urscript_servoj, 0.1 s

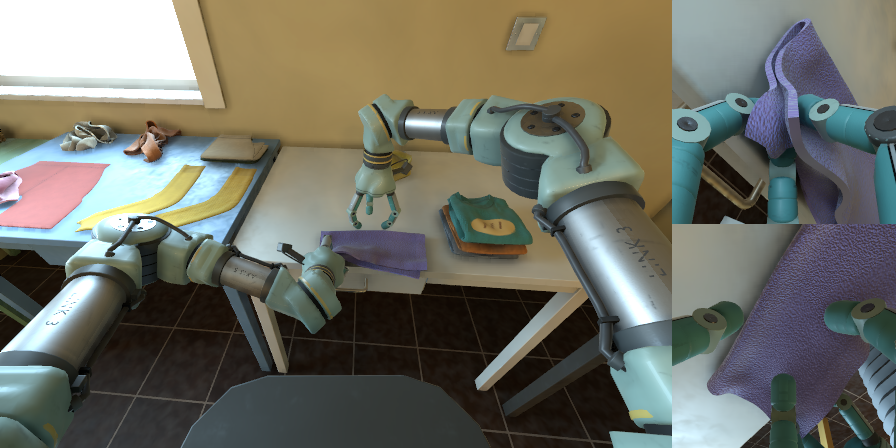R joints 104 9 -118 57 -90 94 13, 616 -87 874, -4 0 -100, -100 -1 4, 56, tips 0 -36 146, 31 18 147, -31 18 146. L joints 79 18 -107 121 49 -114 -37, 547 17 821, 86 -9 -50, 50 -5 86, 9, tips 0 15 145, 9 -6 143, -10 -7 144. Torso joints 262. Base. Head 0 41. Camera 111 0 1305, 75 0 -66, 0 -100 0
servoj([1.8210, 0.1593, -2.0651, 0.9968, -1.5715, 1.6387, 0.2184]) # right
rq_move(155) # right
set_thumb([0.000, -0.036, 0.146]) # right
set_index([0.031, 0.018, 0.147]) # right
set_middle([-0.031, 0.018, 0.146]) # right
servoj([1.3735, 0.3215, -1.8680, 2.1088, 0.8501, -1.9861, -0.6490]) # left
rq_move(238) # left
set_thumb([0.000, 0.015, 0.145]) # left
set_index([0.009, -0.006, 0.143]) # left
set_middle([-0.010, -0.007, 0.144]) # left
set_torso([0.262])
set_base([0.000, 0.000, 0.0000])
set_head([-0.0015, 0.7193])

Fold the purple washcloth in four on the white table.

servoj([1.7977, 0.0514, -2.0609, 0.8719, -1.5535, 1.6894, 0.2440]) # right
rq_move(154) # right
set_middle([-0.032, 0.018, 0.146]) # right
rq_move(255) # left
set_thumb([0.000, 0.009, 0.143]) # left
set_index([0.006, -0.003, 0.141]) # left
set_middle([-0.004, -0.003, 0.141]) # left
set_head([-0.0015, 0.7207])
